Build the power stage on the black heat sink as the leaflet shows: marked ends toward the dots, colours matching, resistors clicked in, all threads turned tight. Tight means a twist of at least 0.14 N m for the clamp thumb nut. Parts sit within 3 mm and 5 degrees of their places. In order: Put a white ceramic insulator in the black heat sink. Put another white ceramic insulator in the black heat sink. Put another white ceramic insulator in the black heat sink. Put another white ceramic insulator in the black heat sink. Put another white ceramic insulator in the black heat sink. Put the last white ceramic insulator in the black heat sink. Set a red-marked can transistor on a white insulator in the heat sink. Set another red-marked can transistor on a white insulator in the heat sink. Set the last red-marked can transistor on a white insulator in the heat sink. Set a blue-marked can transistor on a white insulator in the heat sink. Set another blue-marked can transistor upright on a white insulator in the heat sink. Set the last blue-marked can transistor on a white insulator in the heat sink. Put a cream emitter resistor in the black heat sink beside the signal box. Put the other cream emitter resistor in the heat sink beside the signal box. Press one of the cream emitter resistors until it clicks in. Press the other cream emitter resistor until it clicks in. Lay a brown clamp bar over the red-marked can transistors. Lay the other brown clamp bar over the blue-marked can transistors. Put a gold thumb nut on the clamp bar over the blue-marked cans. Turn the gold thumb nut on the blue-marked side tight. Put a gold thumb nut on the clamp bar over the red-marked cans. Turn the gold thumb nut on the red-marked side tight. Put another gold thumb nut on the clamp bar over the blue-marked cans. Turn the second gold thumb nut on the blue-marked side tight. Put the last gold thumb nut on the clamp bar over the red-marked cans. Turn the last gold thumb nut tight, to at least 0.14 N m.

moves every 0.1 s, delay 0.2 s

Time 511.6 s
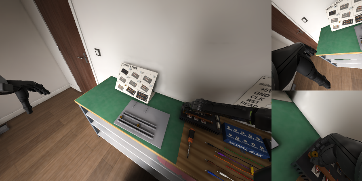C541 R597644358501600500530500595012t511526604i520551606m505550605r492533550l482533545e618559278 L406563311500600500513500401081t513510603i518411604m503410605r489410602l476412586e371543226

Rt506519494i498488496m499492497l500501499
Rt506519493m499492496l500501499
R500499499500506499500r500501499
R500499499500515500500l500501499
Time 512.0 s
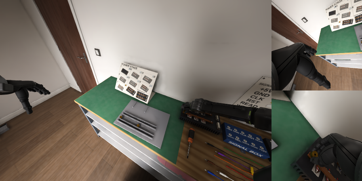C541 R597644359501600500531500595013t512526605i520551606m505550605r492534548l482534544e618559279 L406563311500600500513500401081t513510603i518411604m503410605r489410602l476412586e370543227

R500499499500522500500
R500499499500525500500r499501499
R499499499500520499500
R499499499500512499500t505520493
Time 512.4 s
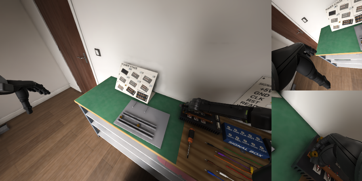C541 R597644359500600500549500587012t512526605i521551606m505550605r492535547l482535543e616560281 L406563311500600500513500401081t513510603i518411604m503410605r489410602l476412586e370543227

Rt506521492i497487495r500501500
Rm499491496
Rt507523491i497486495m499490496
Rt507526490i497484494m499489495
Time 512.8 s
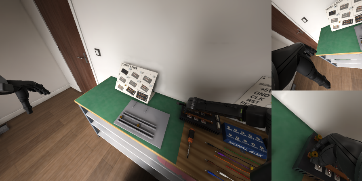C541 R596644358501600499558500581012t511526605i520551606m505551605r491536547l482535543e615561283 L406563311500600500513500401081t513510603i518411604m503410605r489410602l476412586e370543227

R500499499500503500500t507526489m500489495
R500499499500511500500i497484493
R500499499500519500500
R500499499501524500500
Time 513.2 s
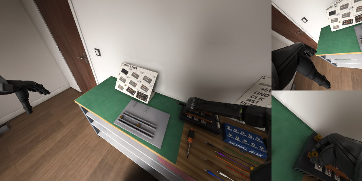C541 R597644359501600499561500579012t511526604i521551606m505550605r491536547l482535543e614561283 L406563311500600500513500401081t513510603i518411604m503410605r489410602l476412586e370543227

R499499499501523500500
R499499499500516500500
R499499499500509500500t509526489
R500499499
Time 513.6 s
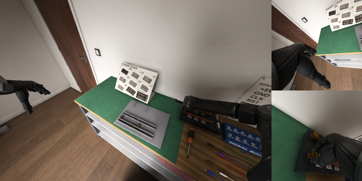C541 R597644358501600500579500561011t510526604i521550606m505551605r491536547l482535543e612562287 L406563311500600500513500401081t513510603i518411604m503410605r489410602l476412586e370543227

hold
Rt511526489m499488494
hold
R500499499500506500500
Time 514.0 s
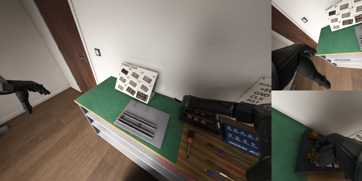C541 R597644359501600500581499559011t510526604i522550606m505551605r491536547l482535543e611563287 L406563311500600500513500401081t513510603i518411604m503410605r489410602l476412586e370543227

R500499499500515500500
R499499500500522500500e487500515
R499499500500525500500i495484493m501492496
R499498501500520500500
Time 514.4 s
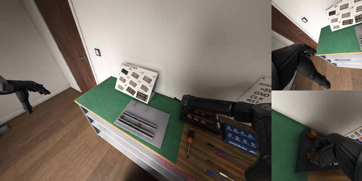C540 R597644358501600499588500548010t511527604i522550606m504548604r491536547l482535543e609563290 L406563311500600500513500401081t513510603i518411604m503410605r489410602l476412586e370543227

R499499501500512500500
hold
Rt512526488
hold
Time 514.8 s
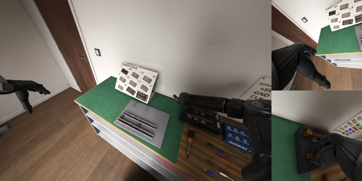C540 R597644358501600499595500532011t510527604i520551606m505549604r491536547l482535543e606563293 L406563311500600500513500401081t513510603i518411604m503410605r489410602l476412586e370543227

hold
R499499501500513500500e488493513
R499499501500523500500e481489519
R499498502501522500500
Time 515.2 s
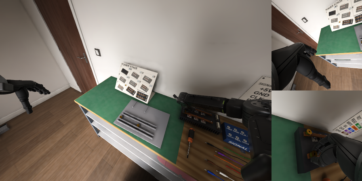C540 R597644358500600499596500529011t511527604i520551606m505549604r491536547l482535543e606563294 L406563311500600500513500401081t513510603i518411604m503410605r489410602l476412586e370543227

hold
hold
hold
hold
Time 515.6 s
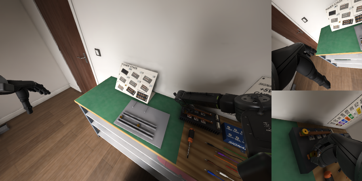C540 R597644358500600499599500511011t510527604i520551606m506549604r491536547l482535543e602561298 L406563311500600500513500401081t513510603i518411604m503410605r489410602l476412586e371543227

Rt514526488i497482492m499491496
R500499502500506500500e493497506
R500499502500515500500e485495513
R500498502500518500500
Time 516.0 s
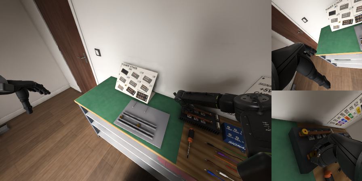C540 R597644359500600499600500509011t510527604i520551606m505549604r491536547l482535543e601561299 L406563311500600500513500401081t513510603i518411604m503410605r489410602l476412586e370543227

hold
R500498502500507500500
R500499501t507525489i498483493
Rt498519492i498483493m500490495
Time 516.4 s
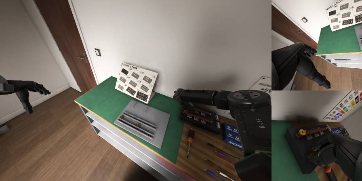C541 R597644359500600499600500494007t523531603i519550605m504550605r491536547l482535543e598560301 L406563311500600500513499401081t513510603i518411604m503410605r489410602l476412586e371543227

Rt491506498i499489496
R496498500501500500500t490503500i498491497m500494497
R496496500t489499501i499493497m501497498
R496494500t489496502i499495498m501498499e499495501
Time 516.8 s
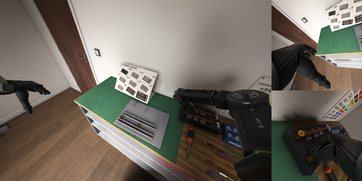C541 R597644359500600499600500492000t525544598i520547605m504546603r491536547l482535543e597560301 L406563311500600500513500401081t513510603i518411604m503410605r489410602l476412586e370543227

R496492499t489493503i499496498m501499499e499491501
R496490499501499500500t489493503i499497499m500498499e500490500
R496490498t490492503m500498499e500490500
R497490497t491492503i500498499
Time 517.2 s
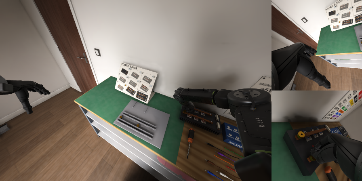C541 R597642359500600499600500492000t522541599i519547605m505550605r491536547l482535543e597558301 L406563311500600499513499401081t513510603i518411604m503410605r489410602l476412586e370543226

Rt495496502i500498500r500499501l500500501
Rt498498501
Rr500499502l501500502
R501500500t499499502i501498501m500498502r500498508l501498507
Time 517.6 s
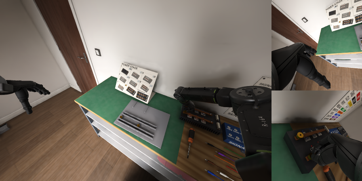C541 R597640359501600500600499493001t513533603i519545605m505548604r492536548l481535543e598556301 L406563311500600500513500401081t513510603i518411604m503410605r489410602l476412586e371543227

Rt499500502i501497501
Rt500501501m500497501
Rt500493500i500510499m500507499
R500499499500499501500t500486500i500515500m500514499
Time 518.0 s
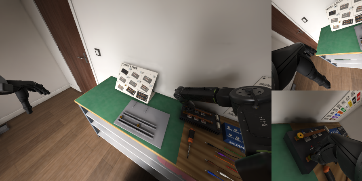C541 R597640359500600500600500493000t512533605i520543606m505546606r492533555l482533550e598556301 L406563311500600500513500401081t513510603i518411604m503410605r489410602l476412586e371543226

R500499499500491501500t500487500i500516500m500513500
R501499499500478500500
R501499499500461500500
R500500498500446500500m500501500
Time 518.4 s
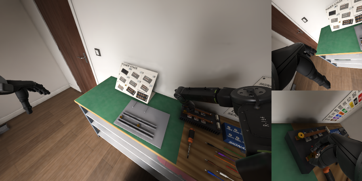C541 R597640359500600500600500502026t513520604i520559606m505559605r492534556l482533550e600555300 L406563311500600500513499401081t513510603i518411604m503410605r489410602l476412586e371543226

R500499498500448500500e531500468
R499500497501465500500i500500499
R500499499
hold
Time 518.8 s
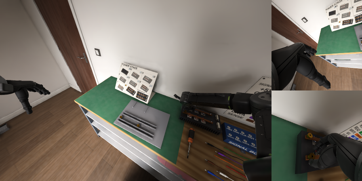C540 R596640359500600500584500554028t513519604i520560606m505560605r492534556l482533550e609555291 L406563311500600500513500401081t513510603i518411604m503410605r489410602l476412586e370543227

hold
hold
R500501498t500502500i500498500m500498500
R500502497t500504499i500499500r500500499l500500499e500505500
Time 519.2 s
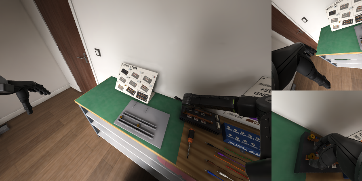C541 R597640359500600500582500558028t513519604i520560605m505560605r492534556l482533550e610555290 L406564311500600499513499401081t513510603i518411604m503410605r489410602l476412586e371543226

R500506497t500501500r500501500e499508501
R500508498t500503500i500499500m500499500e500510499
R501509499t501507499i499497500m500497499r500500498l500500499
R501507499t500501500i499500500m500499500r500499500l500500501
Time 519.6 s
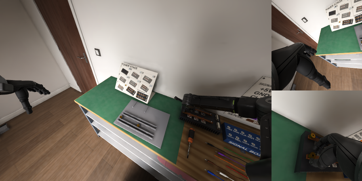C541 R596642359500600500582500558024t513521604i520558605m505558605r492534555l482533550e610557290 L406563311500600500513500401081t513510603i518411604m503410605r489410602l476412586e371543227

R500504499500500500500t500497500m500501500l500500501
Rr500500501
Ri501500500
hold
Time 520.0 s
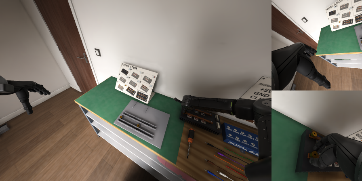C541 R597644358500600500582500558024t513521604i519558605m505558605r492533555l482533550e610559290 L406564311500600500513500401081t513510603i518411604m503410605r489410602l476412586e371543226

hold
Rt500504500i500496500m500496500
hold
Ri500496500m500495500
Rt500503500i500496500m500495500
Rt500503500i500496500m500495500
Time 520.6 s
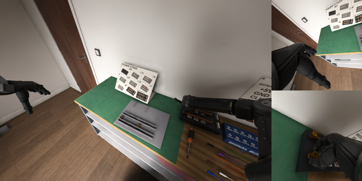C541 R596644359500600500582500558019t513523604i520555605m505555605r492534555l482533550e610559290 L406564311500600500513500401081t513510603i518411604m503410605r489410602l476412586e370543227

Rt500501500i500496500m500501500
Rt500504499i499498500m500498499
Rt501514496i499495498m499493497r500500498l501500498
Rt501517494i498493497m499491496
Rr500500497
R500499499500505500500t502516494i499492497m500491496l501500498
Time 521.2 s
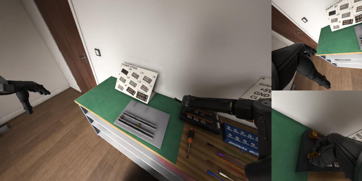C541 R596644359500600500582500558014t513526604i520552605m505552605r492534554l482533549e610559290 L406564311500600500513500401081t513510603i518411604m503410605r489410602l476412586e370543226

R500499499500513500500t502516495m500491497r500500498
R500499499500521500500r500500498l500500498
R500499499500525500500r500500498l500500498
R500499499500522500500
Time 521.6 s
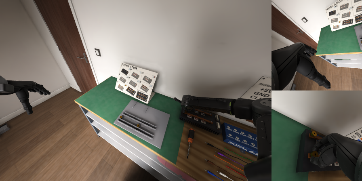C541 R596644359500600500586500551012t512526604i521551605m505551605r492534552l483533547e608559292 L406564311500600500513500401081t513510603i518411604m503410605r489410602l476412586e370543227

Rt504517494i498492498m500491496r500500498l500500498
R500499498500506500500t506520493i497491497m500489495r500500498
Rt507522491i497490496m500488494l500501498
Rt508523491i497489496m500487494r500501499
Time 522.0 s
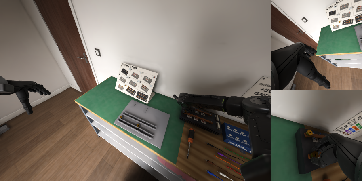C541 R596644358500600500595500531012t510527604i521551605m505552605r492533550l482533545e606560294 L406564311500600499513499401081t513510603i518411604m503410605r489410602l476412586e371543226

Rr500501499
R500499499500501500500l500501499
R500499499500507500500
R500499499500515500500e489500511
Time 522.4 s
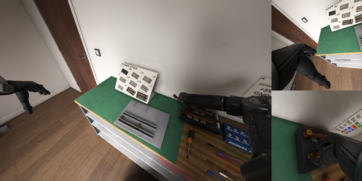C541 R596644358500600500596500530012t511527604i520551605m507551605r492534548l482534543e605561294 L406564311500600500513500401081t513510603i518411604m503410605r489410602l476412586e370544226

R500499499500520500500t508524490m498488494r499501499l500501500
R499499499500521500500e483497516
R499499499500515500500
hold
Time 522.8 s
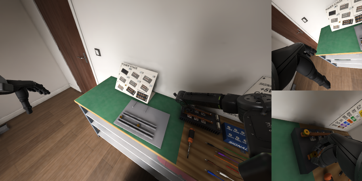C541 R597644358500600500599500511012t509527604i520551605m506552605r491535547l482535543e602560298 L406563311500600500513500401081t513510603i518411604m503410605r489410602l476412586e371543227

R500499499t512523491m498487494r500501500
hold
hold
Rt510518494i498491497m500490496
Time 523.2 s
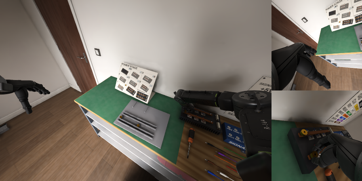C541 R596644358500600500600500504012t509527604i520551605m505551605r491536547l482535543e600559299 L406563311500600500513500401081t513510603i518411604m503410605r489410602l476412586e370543226

Rt503506498i499496499m501498499
Rt499499500i500499500m501503501
Rt499499500i500501500m500503501
Rt500498500i500501499m500503500
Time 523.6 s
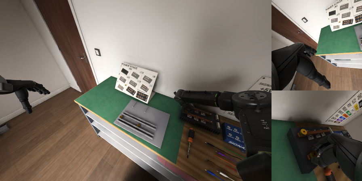C540 R597644358500600500600500504013t509526604i520552606m505551605r491536547l482535543e600559299 L406563311500600500513500401081t513510603i518411604m503410605r489410602l476412586e371543227

Rt500498500i499502500m500503500
Rt501494500i500506500m500506500r500499501l500499501
Rt503492500i500509500m500508499l500500502
Rt504494501i500506500r500498505l500499503
